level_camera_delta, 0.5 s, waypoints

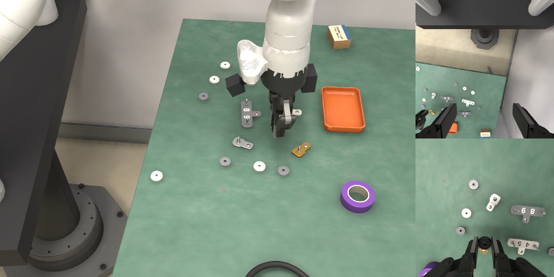R 110 651 627, 1 100 1, -8 -1 100, 21. L -113 407 950, 0 100 0, -3 0 100, 85. Camera 730, -2 74 67, 100 3 0

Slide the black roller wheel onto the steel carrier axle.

R429505516499505500490 L500500500500500500500
